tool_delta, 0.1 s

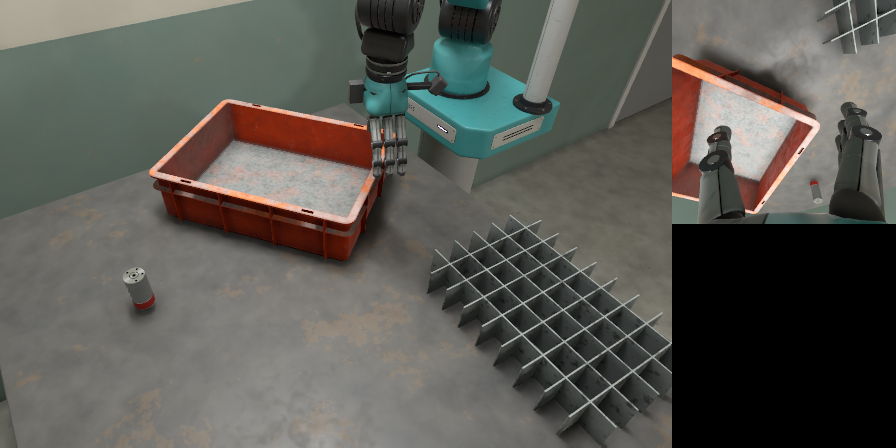R 76 453 671, 1 100 0, 17 0 -99, 106, tips 0 -64 122, 19 62 123, 0 62 123, -19 62 123. Camera 668, 1 68 73, 100 -1 0

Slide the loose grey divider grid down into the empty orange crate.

R473506518500500520500
